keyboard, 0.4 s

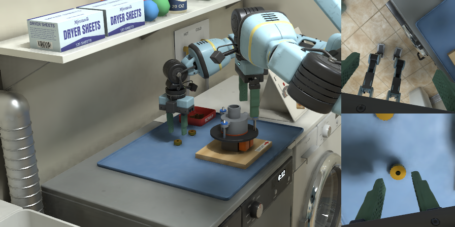R -10 733 1789, 0 100 0, 86 0 -50, 40. L 174 488 1344, 0 100 0, -10 0 100, 110. Base. Camera 794, -2 35 94, 100 5 0

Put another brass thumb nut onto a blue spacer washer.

R> a1 f31 s1
